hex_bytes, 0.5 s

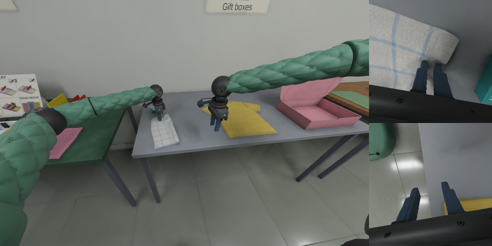R 154 408 484, 0 100 0, -25 0 97, 40. L -180 536 722, -1 100 1, -29 -1 96, 12. Base. Camera 549, 0 63 78, 100 0 0

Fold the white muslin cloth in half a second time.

800800800800800800A3C7FB7B08018067E8801FC9800800800
